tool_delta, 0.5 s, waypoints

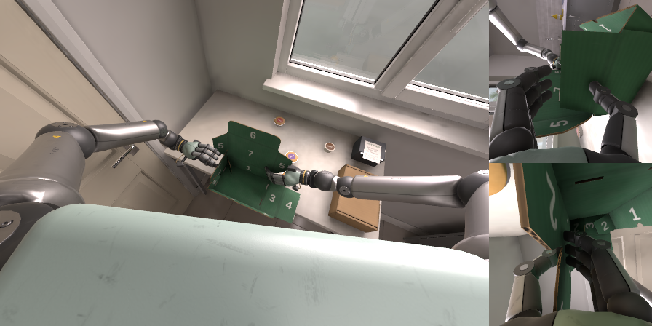R 107 668 321, -85 40 35, -42 -9 -90, 0, tips 0 -18 142, 23 -3 144, 0 -3 143, -23 -4 143. L -130 618 346, 90 14 -42, -13 99 5, 59, tips 0 40 145, 23 -38 147, 0 -37 146, -23 -38 147. Base. Head 7 61. Camera 754, 0 88 48, 100 0 0

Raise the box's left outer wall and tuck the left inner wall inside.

R510506503500501501500t500523489i500487493m500492496r500492495 L501502490496499500502t500502500i500500500m500500500r500500500 B500500499
